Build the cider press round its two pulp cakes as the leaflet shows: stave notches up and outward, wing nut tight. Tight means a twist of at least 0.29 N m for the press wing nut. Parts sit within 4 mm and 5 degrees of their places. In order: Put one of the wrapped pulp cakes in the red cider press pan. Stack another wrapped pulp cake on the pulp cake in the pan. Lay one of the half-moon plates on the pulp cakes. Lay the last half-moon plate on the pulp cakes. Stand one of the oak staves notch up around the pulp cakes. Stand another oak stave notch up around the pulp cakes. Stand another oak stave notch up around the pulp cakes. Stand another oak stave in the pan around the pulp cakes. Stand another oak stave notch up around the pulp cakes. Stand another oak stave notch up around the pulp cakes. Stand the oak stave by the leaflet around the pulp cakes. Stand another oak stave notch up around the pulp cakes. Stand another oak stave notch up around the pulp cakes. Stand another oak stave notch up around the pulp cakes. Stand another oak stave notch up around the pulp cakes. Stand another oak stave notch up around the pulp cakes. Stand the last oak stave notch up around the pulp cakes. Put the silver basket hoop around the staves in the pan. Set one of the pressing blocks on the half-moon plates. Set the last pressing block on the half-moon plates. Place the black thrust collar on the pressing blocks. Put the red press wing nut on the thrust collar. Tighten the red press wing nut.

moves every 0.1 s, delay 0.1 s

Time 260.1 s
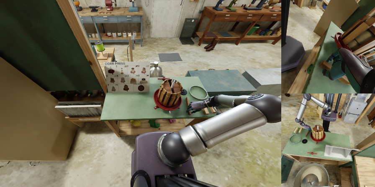C554 R605688339486599501401486507014t516526624i515567626m506542568r490540561l478540555e609576290

Rm500500502r500500502l501500504
Rm500500502r500500502
Rm500500502r500500502
Rm500500502r500500502
Rm500500502
R499498500m500500502
R500493500
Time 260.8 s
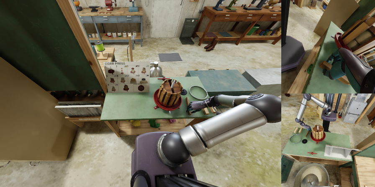C554 R605688339486599501401486507013t516527624i515567626m506542572r490540565l479539559e609576290

R500486500m500501502
R500474501500501499500
R500466504
R502468522500502496500
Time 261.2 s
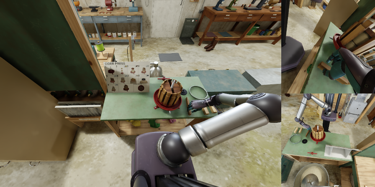C554 R605681340486599501401486508013t516527624i515567626m507543574r490540566l479539559e607572289

R503478542500503494500t499504500i500496500
R504489560499504492500t500505499i501494498
R504497567499504492500t500503500i500497500
R504501564499504492500t501505499i501493498m500500499
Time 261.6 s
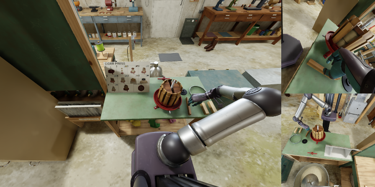C554 R607676355493600500401493511007t515531624i516563625m507543574r490540566l479539559e603572296

R503502556500504493500t500500501i500501501m499500500
R502502543500503495500t500506499i500494499m500500499r500501500l500500499
R502501531t499497501i499503501m500500501l500499500
R501500518t499498500
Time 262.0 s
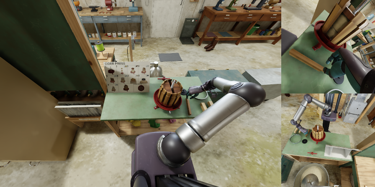C554 R608677370499600500401499514003t515534624i516560625m506543573r490540566l479539559e602576304

Rl500500501
Rt500499500
R499499500
hold
hold
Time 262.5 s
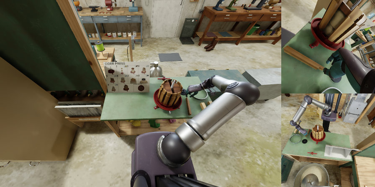C554 R608677373500600500401500515007t515531624i515563625m506543574r490541566l478539560e601578307

hold
R499506498
R499514498500500499500
R499523497
R499527498
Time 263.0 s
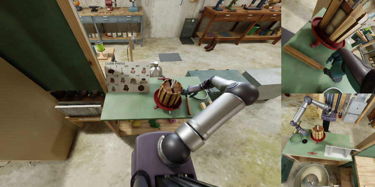C554 R608680373500600500401500515007t515531624i515563625m506543574r490541566l478539560e602580308

R499524498
R499518498t500504500i500496500
R499511499
R499506499501500500500t500504500i500495500
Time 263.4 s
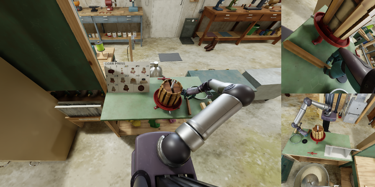C554 R608687372500600500401500515004t515533624i516560625m506543574r490541566l478539560e603584309

Rt500504500i500495500
R499501499i501495500
Rt500504500i501495500
Rt501502499i501496498l500500499
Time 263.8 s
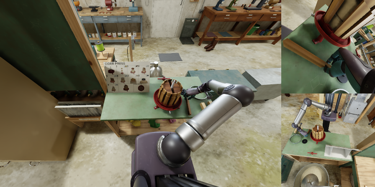C554 R608688373500600500401500515000t515535625i516557626m506543574r490541566l478539560e603585309

Rt501507498i501492497m500500498r500500498l501500498
Rt502511496i502489495m500500497r500500497l501500497
R499496499t501510497i501490497m500500497
R499491499t501510497m500500497r500500497l501500497
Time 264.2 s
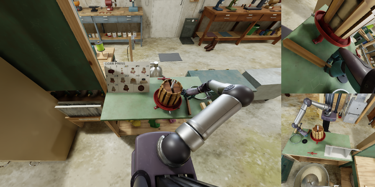C554 R608688373500600500401500515000t515536624i516555625m506543572r490541563l479539557e603585309

R499482498t500509497i501491497m500500497r500500497
R499473497m500500497l500500498
R499463493m500500497r500500497l500500498
R498454488t501508498m500500497l500500498e489466487
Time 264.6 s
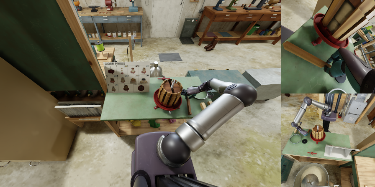C554 R608681372500600501401500515000t515536624i516555626m507544568r490540560l479539555e602580307

R497446478m500500497r500501497l500501498
R494441467i501492497m500500497l500501498
R493439456t501509497m500500497
R491438448r499501499l500501499
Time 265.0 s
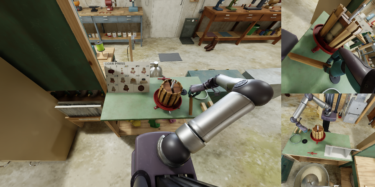C554 R607664363501600501401500515000t515535624i516555625m507544565r491541557l479540552e597565299

R492439452499503505500
R493440464497510513500m500501499r499501499l500501499
R493441480495516521500
R491443495495521527500
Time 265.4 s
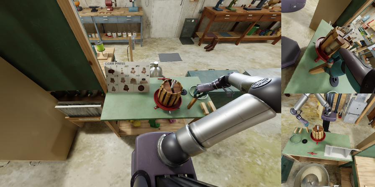C554 R605645351491600499403491523000t515536624i516555625m507545563r490542556l478541551e593553287

R488447505496521528500
R484454509498521528500
R482466511499517522500
R478481510500511515500
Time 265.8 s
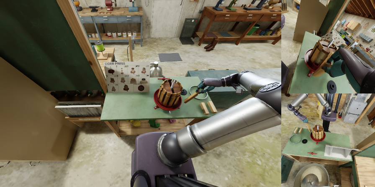C554 R599630353463593501417466544000t515536624i516555625m507545563r490542556l478541551e593553283

R479494508
R481503505
R487506503
hold
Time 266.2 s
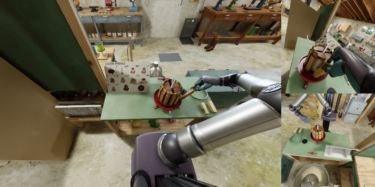C554 R593629355457590503421461548000t515536624i516555625m507545563r490542556l478541551e593552282

hold
hold
hold
hold
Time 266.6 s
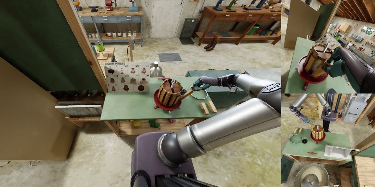C554 R593629356457590503421461548000t515536624i516555625m507545563r490542556l478541551e593552282

hold
hold
R494503503496500502500t502508498r500501499
R489506507493500504500
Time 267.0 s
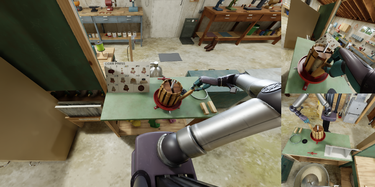C554 R593629356457590503421461548000t515536624i516555625m507545563r490542556l478541551e593552282

R487508508493500504500
R489508506
R493507502498500501500
R498505500
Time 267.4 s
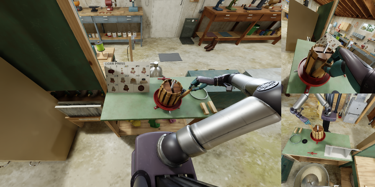C554 R589632358453588497423461550000t515536624i516555625m507545563r490543556l478541551e594554285

R505503500
R510502501500500498500
R501500502499501493500
R488497501499502487500
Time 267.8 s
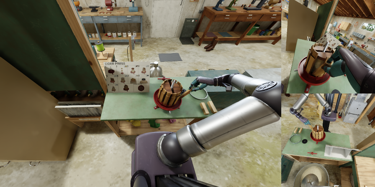C554 R591633358454589497423462551000t515536624i516555625m507545563r490543556l478541551e595555286

R475496499499502482500
R469498497500502481500
R467501497501501481500
R469503498501501483500
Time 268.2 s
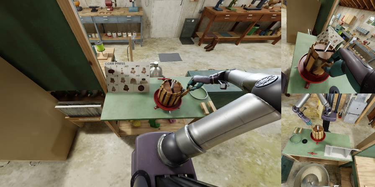C554 R584633358472596497418478553000t516536624i516555625m507545563r490543556l478541551e583545284

R477502499
R487501499
hold
R499501499500500499500
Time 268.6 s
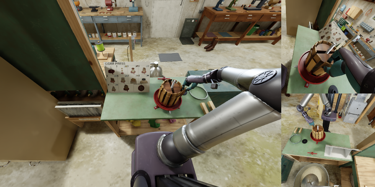C554 R579633358482598497416486553000t516536624i516555625m507545563r490543556l478541551e577541283

hold
hold
hold
R499494500
R501490500500500501500
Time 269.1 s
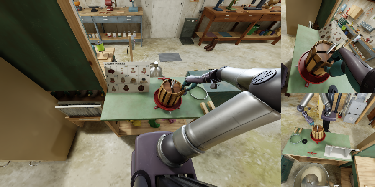C554 R578633358483599497416487553000t516537624i516554625m507545563r490543556l478541551e576541282

R508491500499499505500
R517495499498498510500
R524501499497497514500
R528504500496496516500
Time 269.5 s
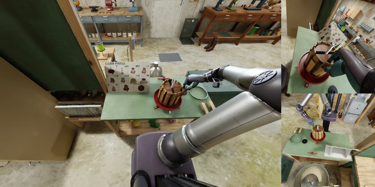C554 R581631358477597496416483552000t516536624i516555625m507545563r490543556l478541551e581544284

R528505500496496516500
R526505499496496515500
R519504499497497511500
hold
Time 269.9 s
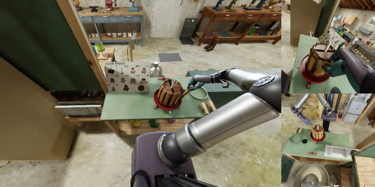C554 R589632358461592490418471549000t516536624i516555625m507545563r490543556l478541551e592554288

hold
hold
hold
hold
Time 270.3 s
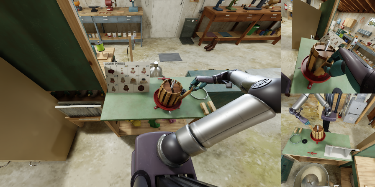C554 R591633358458590489419468549000t516536624i516555625m507545563r490543556l478541551e593555289

hold
R496500498500500502500
R493501498499499504500
R492503499499499504500
R493505500t500509497i501493498
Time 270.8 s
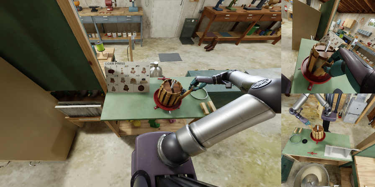C554 R590633358456589488419467549000t516536624i516555625m507545563r490543556l478541551e594556289

R495506500
R498505499
R505503500
R510501501500500499500
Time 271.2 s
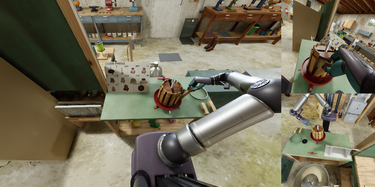C554 R588635358455588488420466548000t515537624i516556626m507545563r490543556l478541551e594557290

R502498501499501493500
R489496500499502487500
R477495498499502482500
R470497497500502481500
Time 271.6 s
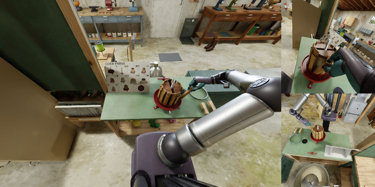C554 R589635359462591487418472550000t515536624i516556626m507545563r490543556l478541551e593555290

R469500498501501482500
R470502498501501483500
R478502499
R487501499500500493500
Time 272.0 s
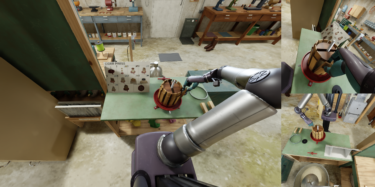C554 R580635359480597488415489551000t515536624i516556626m507545563r490543556l478541551e582545287

hold
R499499499500500499500
hold
hold
hold
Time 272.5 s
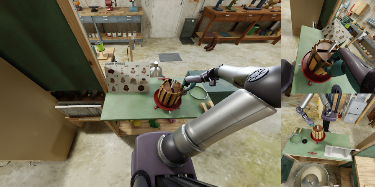C554 R578636359484598488414492551000t515536624i516556626m507545563r490543556l478541551e578543287

R492499500500500497500
R486499501500500494500t501506498i501494498
R485498501t500502499i500498499
Rt500499500i500501500
Rt500497500i500503500
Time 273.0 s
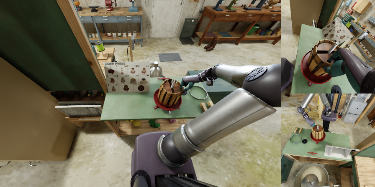C554 R575635359488599488414496551000t515536624i516556626m507545563r490543556l478541551e575541286

Rt500496500i499505500
hold
Rt500499500i499504500m500499503r500498502l500499501
Rm500498504r500499504l500499503
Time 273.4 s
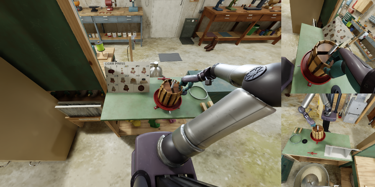C554 R575635359489599488414496551006t515532624i515561626m507545563r490543556l478541551e574541286

Ri500501500m500499507r500497505l501497504
Rr500499506l501499505
Rr500500504
Ri500499500m500500502r500500504l501500503
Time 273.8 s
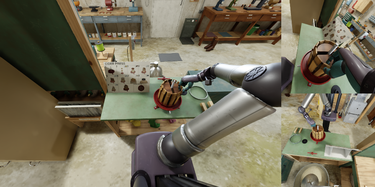C554 R575635359489599488414496551006t515532624i515563626m507543569r490540561l479539555e574541286

Rm500500502l500500502
Rr500500502l500500502
Rm499500502r500500502
R500497499m499500502
R500491499
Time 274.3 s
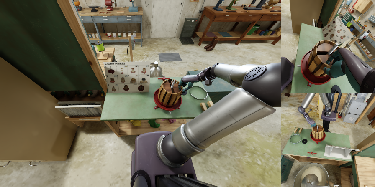C554 R575635359489599488414496551005t515532624i515562626m506543573r490540566l478539559e574541286

R500482499
R499471499
R499460499
R499452499
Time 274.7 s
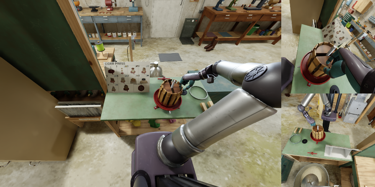C554 R575630359489599488414496551005t515532624i515562626m506543574r490540566l478539559e573539285

R500451499
R499458498
R500470499
R500483499
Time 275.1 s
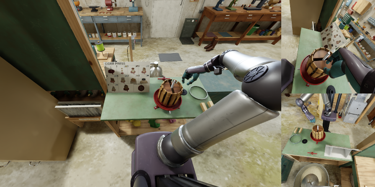C554 R575614359489599488414497551005t515532624i515562626m506543574r490540566l478539559e567536281

hold
hold
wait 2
Rt500498500i500502500m500500501
Rt500489502i500513502m500501512
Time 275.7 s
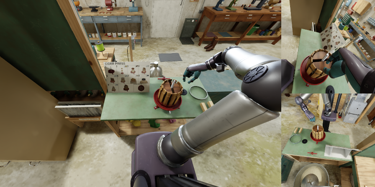C554 R575612359489599488414496551006t515532624i516562626m506543574r490540566l478539559e567536281

Rt500474502i502527502m499512533
Rt500463500i505535500m498542547
Rt500466497i505529497m499554539
Ri506519496m502548518
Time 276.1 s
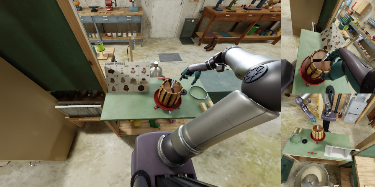C554 R575612359489599488414496551076t515497625i520598627m504578623r490540566l478539559e567536281

Rm502528503
Rm502513499
hold
R502502501500502499500t500511501i501488500m500489499
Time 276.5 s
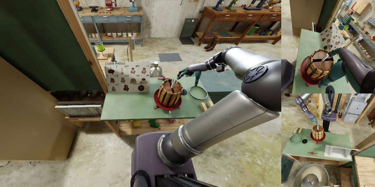C554 R575612359489599488414496551096t515488623i523604625m507606626r490540566l478539559e567536281

R508508506500504499500i501488501m500488500
R518517513501508499500t500515501i500488500m500488500
R529528522502512499500t500512500i500490500m500488500
R539537530502517498500t500512500i500489500m500488500
